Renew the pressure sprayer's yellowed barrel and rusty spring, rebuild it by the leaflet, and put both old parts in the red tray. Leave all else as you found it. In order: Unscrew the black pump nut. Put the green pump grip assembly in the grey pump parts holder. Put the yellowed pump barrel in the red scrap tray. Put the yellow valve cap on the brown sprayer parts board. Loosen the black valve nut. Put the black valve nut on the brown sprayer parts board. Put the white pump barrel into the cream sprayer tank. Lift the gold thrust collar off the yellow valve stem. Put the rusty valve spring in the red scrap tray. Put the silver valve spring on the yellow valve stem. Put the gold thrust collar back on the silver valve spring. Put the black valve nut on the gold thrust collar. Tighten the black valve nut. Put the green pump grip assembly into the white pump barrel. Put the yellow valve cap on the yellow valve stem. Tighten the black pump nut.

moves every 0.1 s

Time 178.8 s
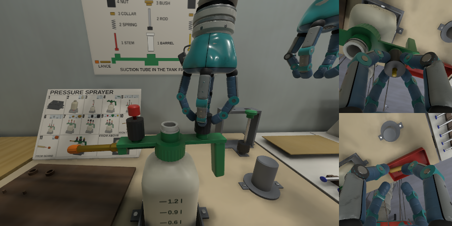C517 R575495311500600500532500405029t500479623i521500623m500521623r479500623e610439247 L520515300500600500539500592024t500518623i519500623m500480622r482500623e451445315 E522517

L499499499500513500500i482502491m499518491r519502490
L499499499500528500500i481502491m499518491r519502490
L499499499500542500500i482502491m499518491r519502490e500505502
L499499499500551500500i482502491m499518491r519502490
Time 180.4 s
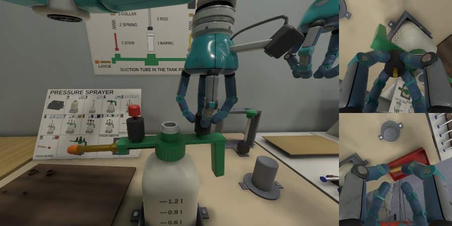C517 R575495311500600500532500405029t500479623i521500623m500521623r479500623e610439247 L520516300500600500479500402024t500518623i519500623m500481622r482500623e450458319 E522517

L500498499499556500500i482503491m499517491r519503489
L501498499500556499500i482503491m499517492r519503490
L501498499500556499500i482503491m499517491r519503489
L500498499500556500500i482503491m499517492r519503490
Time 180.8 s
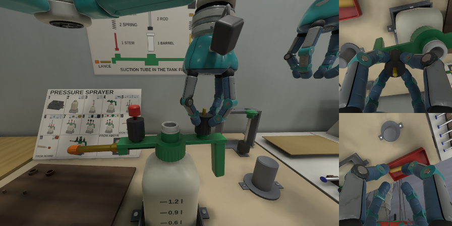C517 R575495311500600500532500405029t500479623i521500623m500521623r479500623e610439247 L520516300500600500414500449024t500518623i519500623m500481622r482500623e450461320 E522517

L501498499499556500500i482503491m499517492r519503490
L501498498499553500500i482503491m499517492r519503490e501501500
L500498498500533500500t500486493i482503491m499517492r519503490
L500498498500512500500i482503491m499517492r519503490
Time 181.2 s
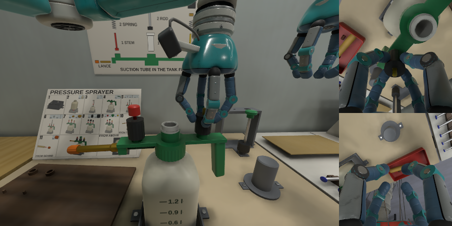C517 R575495311500600500532500405029t500479623i521500623m500521623r479500623e610439247 L520516300500600500400500506024t500518623i519500623m500481622r482500623e450462320 E522517

Li482503491m499517491r519503490
Li482503491m499517491r519503490
Lt500490495i486502494m499513494r515502493
L500498498500498500500t500496498i495501498m500505498r505501498
L500498498500494500500t500501500i501500500m500499500r499500500
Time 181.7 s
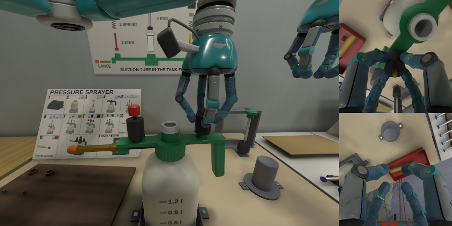C517 R575495311500600500532500405029t500479623i521500623m500521623r479500623e610439247 L520516300500600499400500506025t500519623i520500623m500480622r481500623e450462320 E522517

L500498498501481500500t500502500i502500500m500498500r498500500
L500499499501467500500t500503500i503500500m500497500r498500500
L500499499500457500500t500503500i503500500m500497500r497500500
L499499499500451500500m500498500
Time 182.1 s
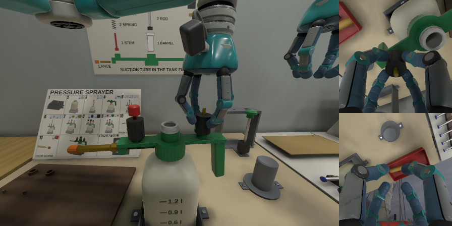C517 R575495311500600500532500405029t500479623i521500623m500521623r479500623e610439247 L520516300500600499407500464032t500522623i523500623m500477622r478500623e450461320 E522517

L499499500501448500500m500499500
L499498500501447500500t500501500i501500500r498500500
L500498499500447500500t500501500
L500499499500448500500t500501500i501500500m500499501
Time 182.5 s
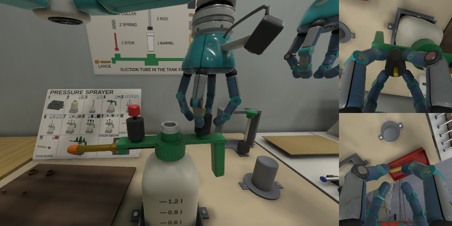C517 R575495311500600500532500405029t500479623i521500623m500521623r479500623e610439247 L520515300501600500458500409034t500524623i524500623m500476622r476500623e450459319 E522517

L499499500501448501500t500501500e501491498
L499498499501448501500
L500498499501447500500
L500499499501448500500
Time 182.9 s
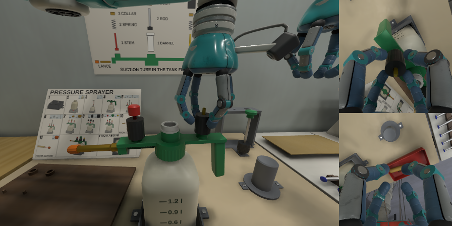C517 R575495311500600500532500405029t500479623i521500623m500521623r479500623e610439247 L520515300500600500534500406036t500525623i525500623m500475623r475500623e450456319 E522517

L499499499500448500500
L499499499500448500500
L500498499501447500500
L500498499501448500500e501489497
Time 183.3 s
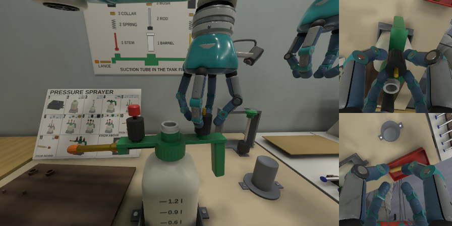C517 R575495311500600500532500405029t500479623i521500623m500521623r479500623e610439247 L520515300500600500590500456036t500525623i525500623m500475623r475500623e450453318 E522517

L500498499501448500500
L499498499501448500500
L499499499500448500500
L500499499500448500500
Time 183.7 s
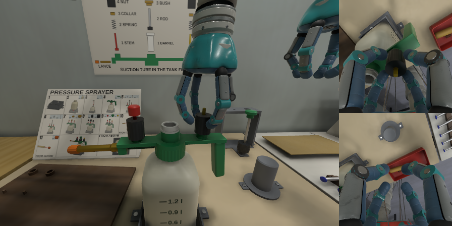C517 R575495311500600500532500405029t500479623i521500623m500521623r479500623e610439247 L520516300500600500595500531036t500525623i525500623m500475623r475500623e451449317 E522517

L500499500501448500500
L500498499501448500500
L499498499500447500500e502488495
L500498499500447500500
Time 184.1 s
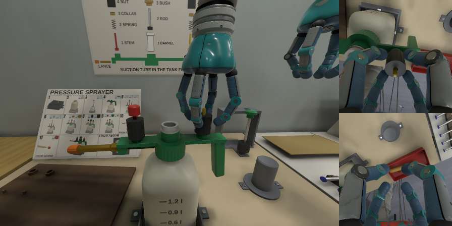C517 R575495311500600500532500405029t500479623i521500623m500521623r479500623e610439247 L520515300500600500546500589036t500525623i525500623m500475623r475500623e451445315 E522517

L500498500501448501500
L499499499501448501500
L499499499500447500500
L500499499500448500500
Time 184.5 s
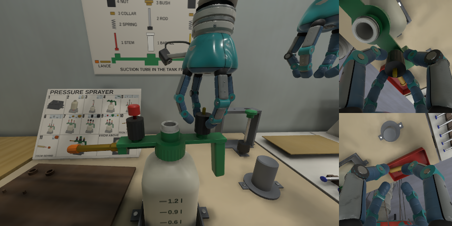C517 R575495311500600500532500405029t500479623i521500623m500521623r479500623e610439247 L520515300500600500471500596036t500525623i525500623m500475623r475500623e452441313 E522517

L500498499501448500500
L500498499501451500500
L499499499500469500500
L499499499500489500500
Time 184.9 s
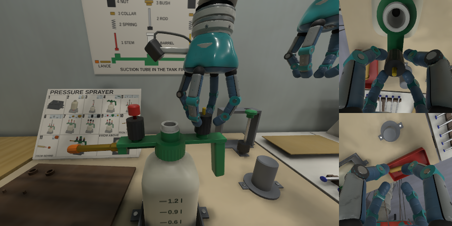C517 R575495311500600500532500405029t500479623i521500623m500521623r479500623e610439247 L520515300500600500419500559036t500525623i525500623m500475623r475500623e453437312 E522517

L500499499500498500500
L500498499
Lt500496500i496500500m500505500r505500500
L499498499500501500500t500495500i495500500m500506500
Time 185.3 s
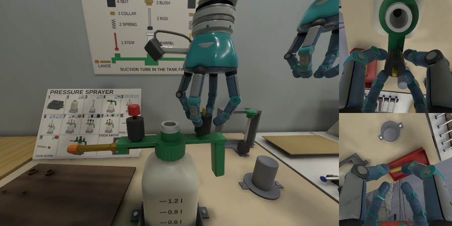C517 R575495311500600500532500405029t500479623i521500623m500521623r479500623e610439247 L520515300500600500418500558034t500524623i524500623m500476623r476500623e453437311 E522517

L500499499500503500500t500495500i495500500m500506500r505500500
L500499499500507500500t500495500i495500500r506500500
L500499499500514500500t500499500i499500500m500501499r503500500
L499499499500530500500t500495497i492500496m500509496r508500496
